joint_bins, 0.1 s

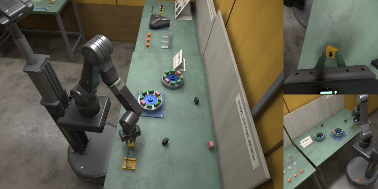R joints 23 33 109 0 37 -142, 378 -210 905, 0 0 -100, 87 49 0, 32. Torso joints 478. Base. Camera 508 -704 1949, -8 63 -77, 99 13 0

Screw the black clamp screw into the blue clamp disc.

128 128 129 128 127 128 0 128 128 128 128
